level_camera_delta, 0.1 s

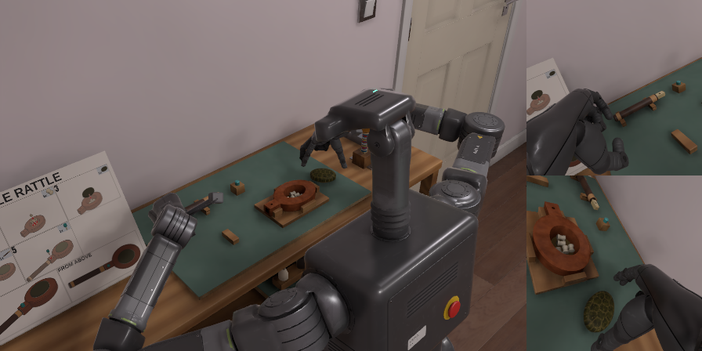R 149 884 1313, -1 100 0, -98 -1 19, 96, tips 15 -12 123, 23 105 124, 6 106 125, -10 40 66, -21 39 59. L -213 816 981, 12 88 45, 52 33 -79, 19, tips 17 -23 107, 17 -71 107, 6 -44 74, -10 -40 66, -21 -39 60. Base. Camera 950, -2 57 82, 100 3 0

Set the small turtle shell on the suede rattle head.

R501521499500500499499t500506502i500494502m500496500r500500499l500500500 L500500500500500500499t499501500i500500500m500500500r500500500l500500500 B500500500
